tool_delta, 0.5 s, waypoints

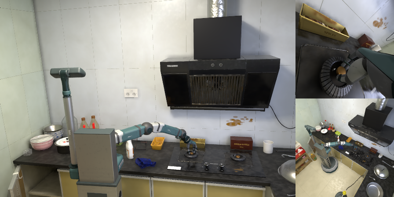R 337 996 2043, 1 100 0, 86 -1 51, 27, tips 15 24 125, 21 66 125, 5 65 126. Base. Camera 1041, -1 23 97, 100 5 0

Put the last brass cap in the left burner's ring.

R500494502500500500485t501517496i499488497m500494498 B500500500
